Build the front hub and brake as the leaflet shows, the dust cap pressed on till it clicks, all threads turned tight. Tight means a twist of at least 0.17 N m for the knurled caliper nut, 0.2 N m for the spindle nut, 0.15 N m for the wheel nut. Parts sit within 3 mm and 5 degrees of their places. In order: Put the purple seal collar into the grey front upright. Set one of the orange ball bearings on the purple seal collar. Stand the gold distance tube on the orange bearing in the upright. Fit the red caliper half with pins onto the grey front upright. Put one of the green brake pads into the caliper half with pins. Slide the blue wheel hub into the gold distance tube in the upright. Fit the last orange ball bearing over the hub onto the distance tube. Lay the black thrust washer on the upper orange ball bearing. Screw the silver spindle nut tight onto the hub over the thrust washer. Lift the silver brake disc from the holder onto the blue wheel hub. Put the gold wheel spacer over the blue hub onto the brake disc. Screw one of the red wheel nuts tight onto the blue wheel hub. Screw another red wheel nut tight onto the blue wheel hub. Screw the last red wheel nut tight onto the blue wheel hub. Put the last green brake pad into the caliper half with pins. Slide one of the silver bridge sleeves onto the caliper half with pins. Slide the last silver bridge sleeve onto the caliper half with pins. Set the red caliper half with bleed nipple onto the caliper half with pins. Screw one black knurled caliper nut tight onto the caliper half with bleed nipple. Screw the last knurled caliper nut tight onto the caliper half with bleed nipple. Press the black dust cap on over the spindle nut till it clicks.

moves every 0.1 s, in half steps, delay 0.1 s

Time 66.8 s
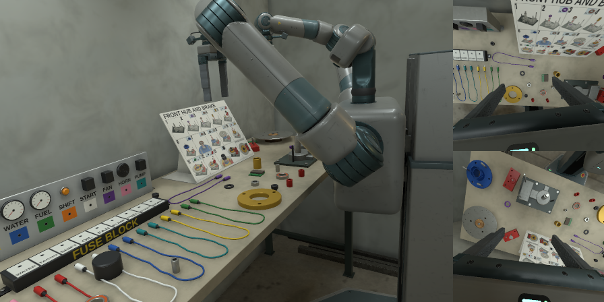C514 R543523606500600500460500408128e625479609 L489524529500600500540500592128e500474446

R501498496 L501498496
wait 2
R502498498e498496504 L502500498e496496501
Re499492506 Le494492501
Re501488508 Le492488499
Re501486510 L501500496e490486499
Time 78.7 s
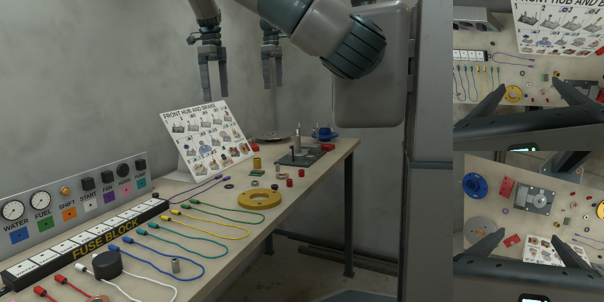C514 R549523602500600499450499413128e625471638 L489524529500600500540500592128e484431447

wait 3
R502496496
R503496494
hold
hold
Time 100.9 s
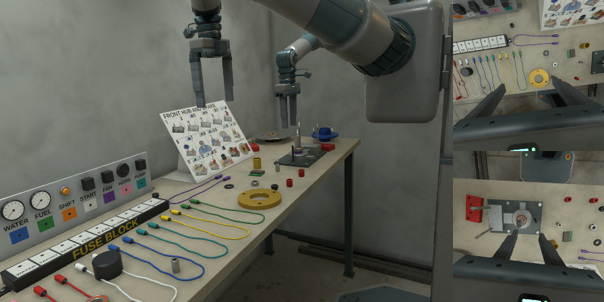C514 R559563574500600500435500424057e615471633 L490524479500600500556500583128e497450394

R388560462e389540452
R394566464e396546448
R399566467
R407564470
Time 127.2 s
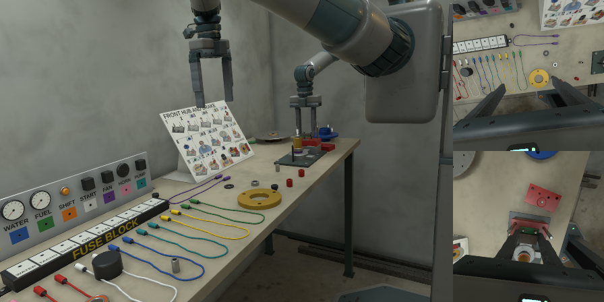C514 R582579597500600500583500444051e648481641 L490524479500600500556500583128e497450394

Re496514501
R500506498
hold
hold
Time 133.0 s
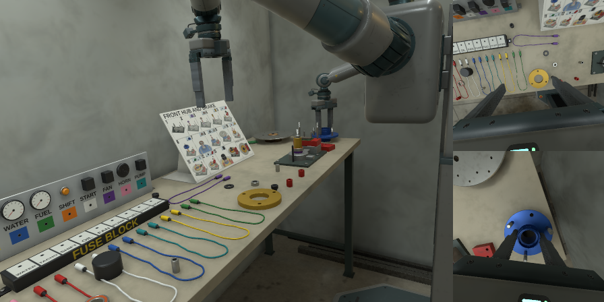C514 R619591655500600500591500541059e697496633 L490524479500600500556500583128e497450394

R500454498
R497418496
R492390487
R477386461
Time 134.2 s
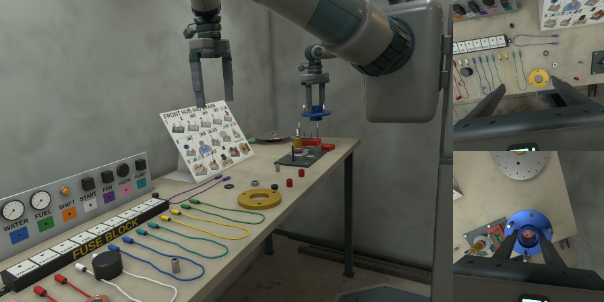C514 R600556625500600500591500542059e686486637 L490524479500600500556500583128e497450394

R428464388e387450518
R426476386e377454515
R426484386e368454507
R426492384498498502500e361458499
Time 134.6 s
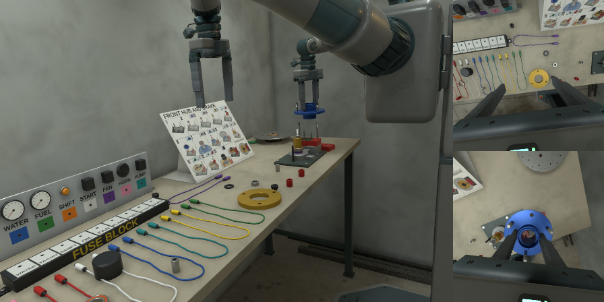C514 R589552608501600501591499542059e667477640 L490524479500600500556500583128e497450394

R426496384e358464492
R430502388e357470484
R434508397e364478479
R448514419e388488478
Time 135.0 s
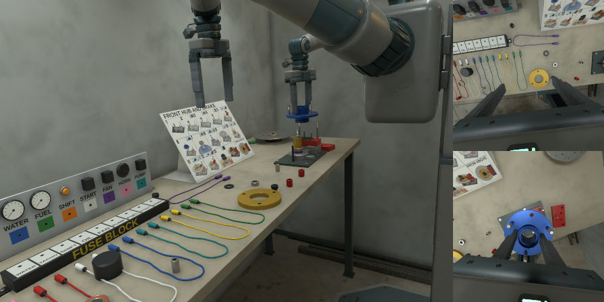C514 R574552586500600500590500543059e642470639 L490524479500600500556500583128e497450394

R463516441500498502500e418496481
R480510467
hold
hold
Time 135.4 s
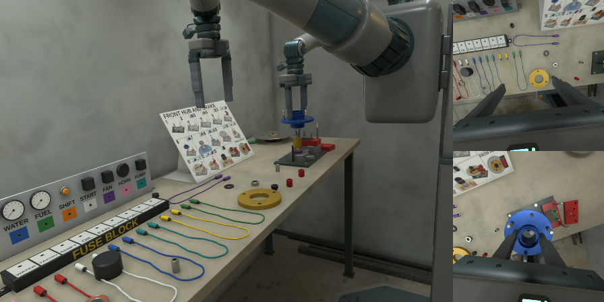C514 R568554576500600500590500544059e626469636 L490524479500600500556500583128e497450394

hold
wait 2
R502496498
R502500500
R504508501
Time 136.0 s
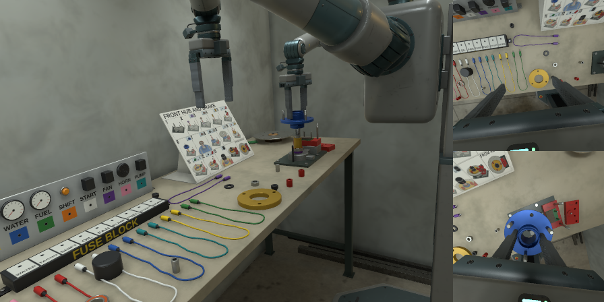C514 R568555576500600500590500544059e626469635 L490524479500600500556500583128e497450394

R504514502
R504518501
R502526500
R502536498
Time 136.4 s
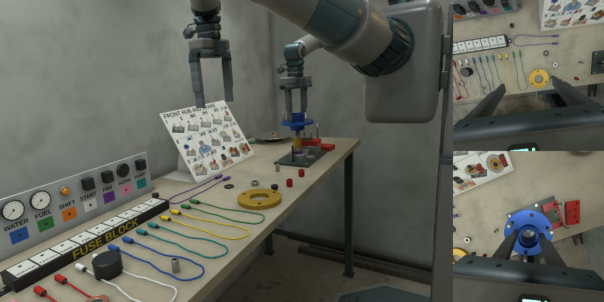C514 R568557577500600500590500544059e626471636 L490524479500600500556500583128e497450394

R502546498
R502554498
R502556500e486534502
R502556498e486532502
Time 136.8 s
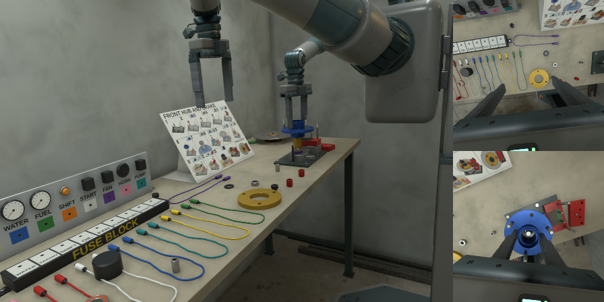C514 R568566577500600500590500544059e624476637 L490524479500600500556500583128e497450394

R502548498e486530500
R504538499e488526498
R502528498e494520501
R502520500e494516499
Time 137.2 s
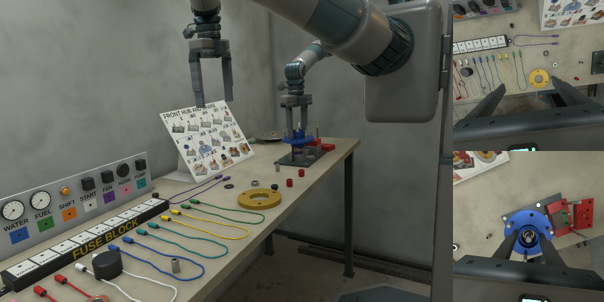C514 R568576576500600500590500544059e621482637 L490524479500600500556500583128e497450394

R502512500e496512499
Re498506500
hold
hold
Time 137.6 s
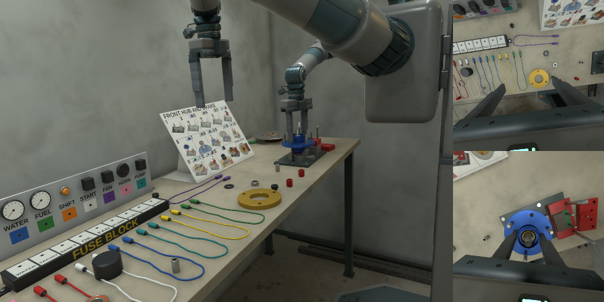C514 R568579577500600500590500544059e621484637 L490524479500600500556500583128e497450394

hold
hold
R504498501
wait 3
R502502500500500498510
hold
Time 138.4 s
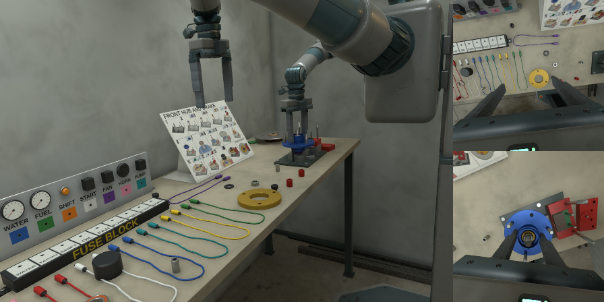C514 R568579577500600500590500544059e621484637 L490524479500600500556500583128e497450394

hold
hold
hold
hold
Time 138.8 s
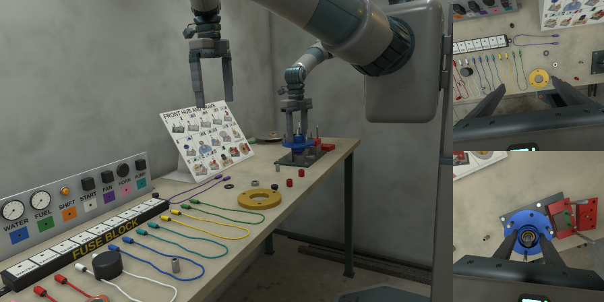C514 R568579577500600500590500544059e621484637 L490524479500600500556500583128e497450394

hold
hold
hold
hold
R502480500 L490508487500496500460
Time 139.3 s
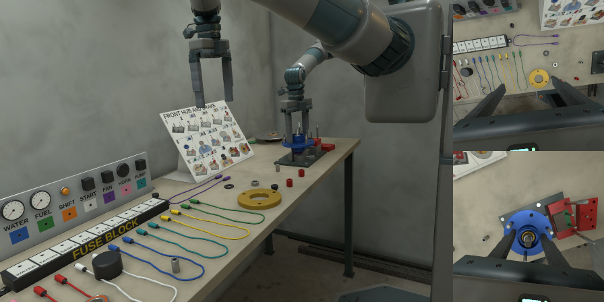C514 R568580577501600500590499544069e621484637 L490524479500600500556500583128e497450394

R502458500 L475518471500492500460
R502428500 L454532450500488500460e493560457
R499410504e522446499 L440542432500484502473
R488412533e534446500 L427552420500480502500
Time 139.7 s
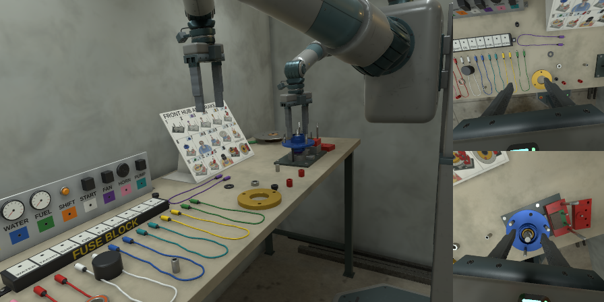C514 R568574577500600500590500544069e622481637 L486527475500600500553500585084e497454390

R476428563 L422556416500480502500e506578438
R464456592500502500500 L422558414500478500500e507582442
R458476608 L422558414500478500500e513572445
R455490613 L425558410500478502500
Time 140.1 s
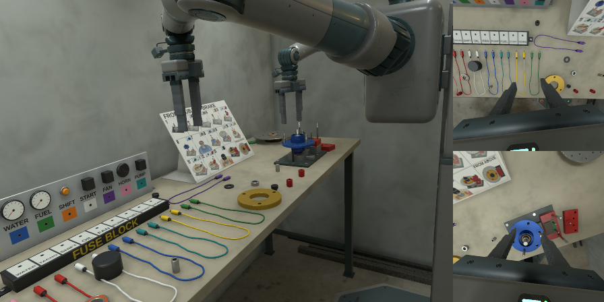C514 R563560588500600500590500543069e629473637 L471538458500600500541499591065e498468379

R457492616 L429558406500478502500
R457492616 L438558401500478502500
R457492616 L445558396498478502500
R458494610 L451558393498478502500
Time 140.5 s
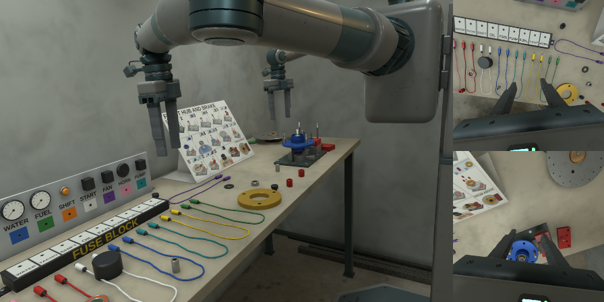C514 R554559609501600499590500543069e633475639 L458549441500600501528499596065e502479369

R461494600e484504498 L458558390498478502500
R470496581 L462558388500478502500
R478496560 L464556387500478502500
R490496533 L464556387500478502500
